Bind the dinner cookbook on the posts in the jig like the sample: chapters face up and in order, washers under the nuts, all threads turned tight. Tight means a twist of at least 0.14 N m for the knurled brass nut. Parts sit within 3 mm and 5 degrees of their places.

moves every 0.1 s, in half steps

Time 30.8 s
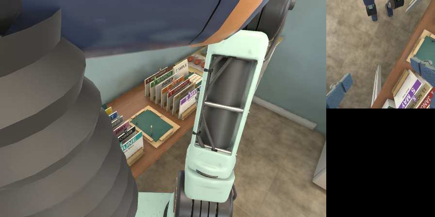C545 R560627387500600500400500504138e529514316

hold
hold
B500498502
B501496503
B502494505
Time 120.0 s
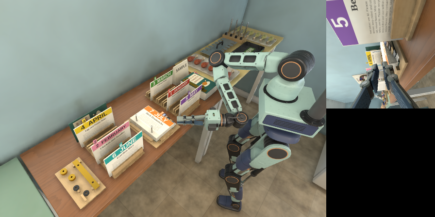C545 R530669407401509506510598517013e584629481

R519488485524480501511e508476520
R501484485529476501500e495450513
R490482481529474501500
R479482480529474501500
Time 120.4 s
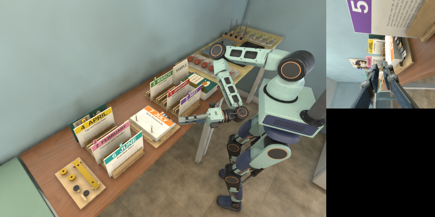C545 R530665403401508490504592538013e584619485

R474480480531476500500
R473478479531476500500
R469478477530476499500
R466476478529476501500
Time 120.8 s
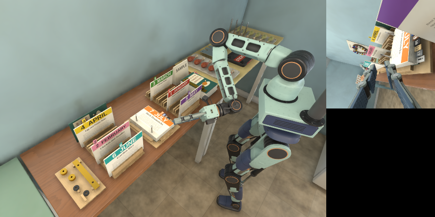C545 R523661398404511475494581558024e580600484

R466476478529474501500
R468478479530474499500
R465478480530476499500
R465476480530476499500
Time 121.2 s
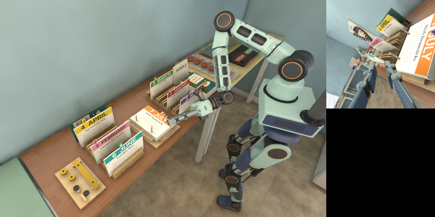C545 R516656394410518461482566572024e579579479

R465478480530476499500
R464478482530476502500
R464478482530474502500
R464478483530474499500
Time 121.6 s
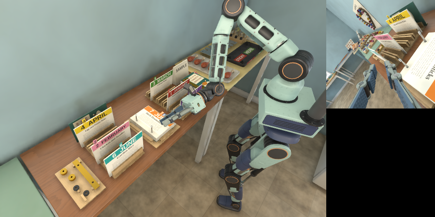C545 R508651390418528449466548581024e581560471

R465480484530476499500
R465480484531476500500
R465480484530476499500
R464480486529476501500
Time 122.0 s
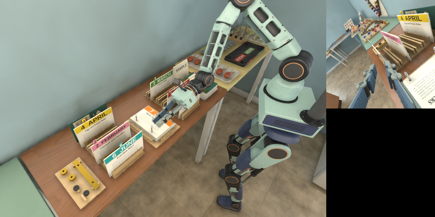C545 R500646386428540443452530582024e584548464

R466484487529476501500
R467484485531476500500
R468486483531476500500
R470488484529476501500
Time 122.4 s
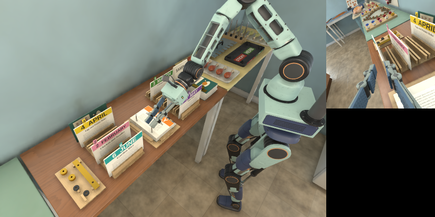C545 R493643382439553441436511576024e586544461

R471494487527476500500
R474498489522480500500
R479498493515488501500
R488498496508494502500
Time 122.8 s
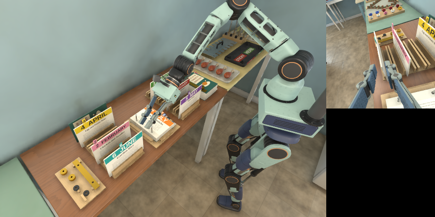C545 R488642380446561442428500569024e583557472

R496500495
R499500497502498501500
hold
R500500500
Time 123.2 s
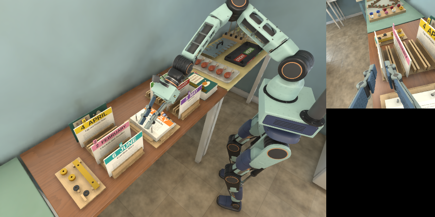C545 R488642380446562443427499568024e583558472

hold
hold
R496510495
R489520490
R482530482
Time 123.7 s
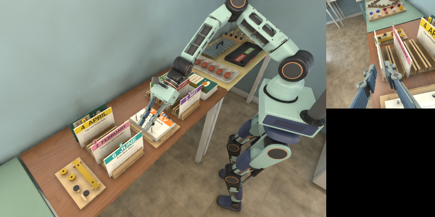C545 R487644379446561442427499568024e581559471

R481536481
R484532483500502500500
R489524487
R492510494
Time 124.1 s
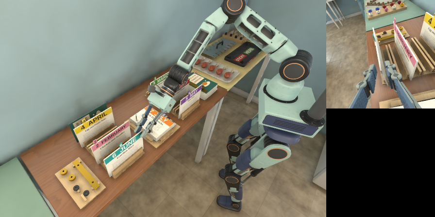C545 R483651375446561443427499568024e576558462

hold
hold
R500500500500500500476
R500500500
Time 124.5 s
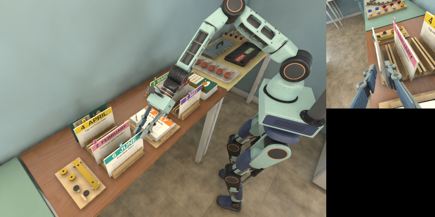C545 R483652375446561443427499568022e575558461

hold
hold
hold
hold
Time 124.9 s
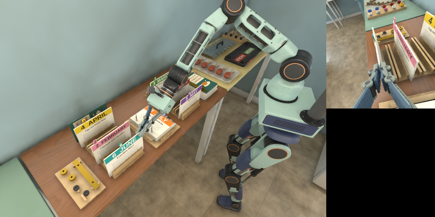C545 R483652375446561443427499569003e575558461

hold
hold
R500476500
R500450500e517514540
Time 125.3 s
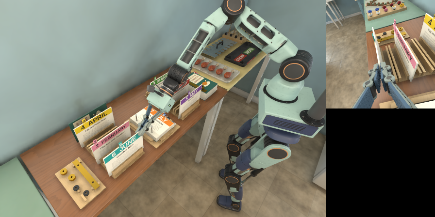C545 R483648375446562443427499569003e576559463

R502426501e524510544
R502418501496500500500e526500536
R504426505488506501500e528484524
R508442511481512502500e531464509
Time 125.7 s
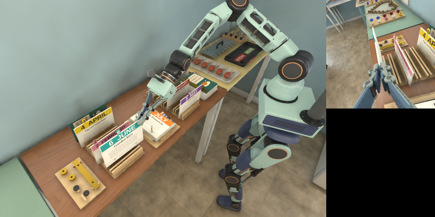C545 R484633376444559442430503571003e582558470

R514460512473518500500
R517474515470520498500
R519482516470520498500
R519486521470522498500
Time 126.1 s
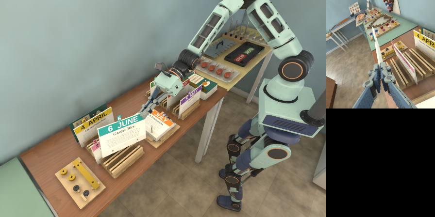C545 R487627379435546439441520578003e589544465

R519490524469522500500
R519494524470522501500
R520498526471522499500
R521500524470522498500
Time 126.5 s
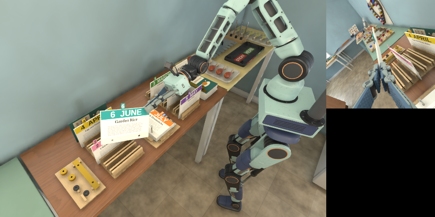C545 R492626385425533442455539580003e592539462

R521502524469520500500e500520527
R521504524469520500500e497528532
R522506527469522500500
R523506525469522500500
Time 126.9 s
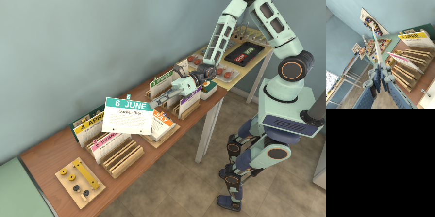C545 R497627391416520449468557575003e591543467

R521508524469520500500
R521510524469520500500
R523514525469520500500
R523514525470522501500
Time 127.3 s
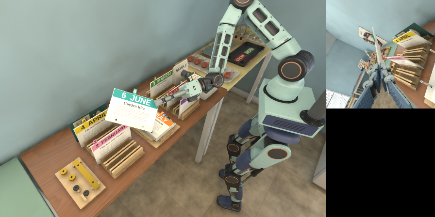C545 R502629396409510459479574564003e589552474

R523516525470522501500
R524518524469522500500
R524522524469520500500
R524524524469520500500
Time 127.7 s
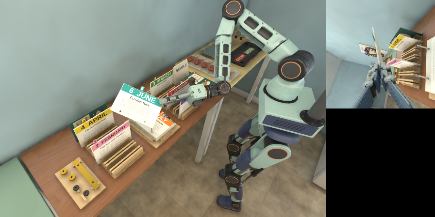C545 R507633402404502473489587548003e585566480

R527530521469520500500
R530536520469522500500
R533546519470522501500
R534556517470522501500e487622511
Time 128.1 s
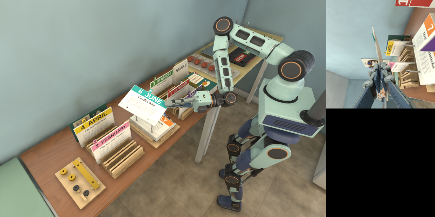C545 R514642406401498489495596528003e581587483

R531564514469520500500e508646515
R527568509469520500500e528664515
R521566507471520499500e535652502
R516558504473518500500e524616488
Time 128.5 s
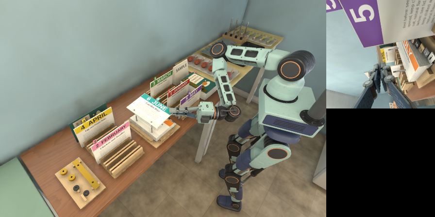C545 R519657408400499505499600506003e585619485

R509540500484512501500e510568485
R503524499494504499500
R500512500498502499500
hold
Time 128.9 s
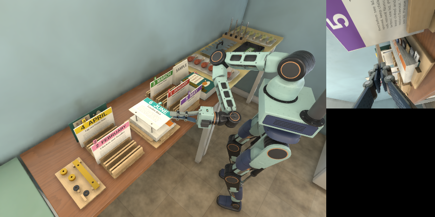C545 R520661408400499509499600501003e586629483

hold
R500500500
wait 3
R498504499
R498508499
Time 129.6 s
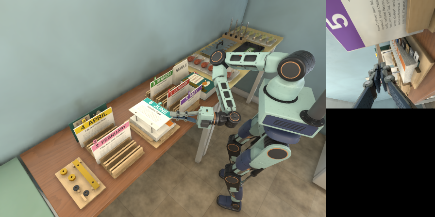C545 R520662408400499509499600501003e586629483

R501514498
R501520498501500498500
R500522500506500492500
R498522499514500487500
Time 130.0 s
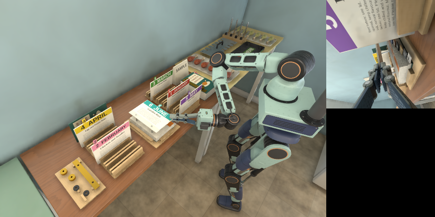C545 R520666408400501509502600503003e586631482

R498518499515500488500
R499516497513500489510
R501510498506500492507
R500504500
